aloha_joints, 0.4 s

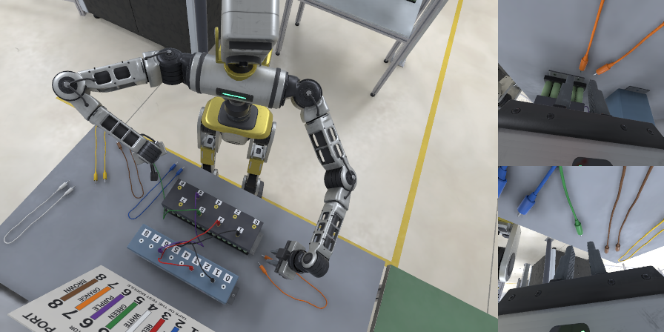R joints 95 60 -126 130 -93 90 30, 224 -298 68, -39 -32 -87, 63 -77 0, 23. L joints 55 38 -51 63 89 -91 -90, 510 235 61, -14 -48 -87, 96 -27 0, 26. Torso joints 473. Base. Camera 717 92 1102, -46 0 -89, -19 98 9
[0.960, 0.667, -0.884, 1.103, 1.555, -1.592, -1.571, 0.23, 1.652, 1.052, -2.194, 2.263, -1.631, 1.575, 0.527, 0.21, 0.473, 0.000, 0.000, 0.000]

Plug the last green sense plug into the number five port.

[0.958, 0.665, -0.885, 1.101, 1.554, -1.591, -1.573, 0.23, 1.628, 1.039, -2.199, 2.247, -1.653, 1.554, 0.530, 0.21, 0.474, 0.000, 0.000, 0.000]
